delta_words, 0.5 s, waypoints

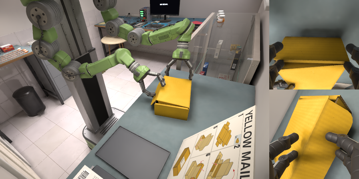R 72 462 590, 67 56 -48, -72 66 -23, 45, tips 18 -34 146, 18 27 145, -18 48 147, -18 -39 147. L 202 466 700, -15 91 -37, 94 1 -34, 110, tips 18 63 147, 18 -63 147, -18 -65 146, -18 65 146. Base. Camera 544, -6 61 79, 100 10 0

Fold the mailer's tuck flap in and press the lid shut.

R right 13 up 25 near 6 cw 2 tipright 1 open 35t500484500i500522502m500501499r500489500 L left 3 down 23 away 2 tipaway 2 tipright 1 open 1t500500500i500500500m500509503r500494502
